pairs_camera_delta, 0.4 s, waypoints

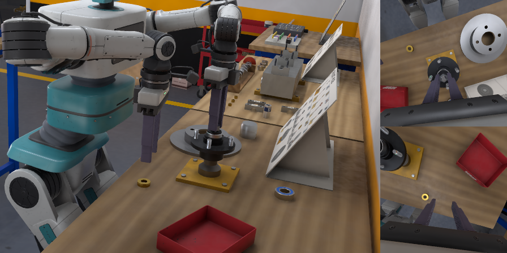R -98 61 1219, -11 93 35, -14 33 -93, 52. L 69 -6 1388, -10 93 34, 43 -27 86, 23. Base. Camera 625, 10 -93 -35

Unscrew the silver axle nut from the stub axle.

L: position x=+0 y=+0 z=+0 rotation rx=+5.6 ry=-50.5 rz=-18.7 grip=-11 | base forward=+0 left=+0 turn_left=+0.0
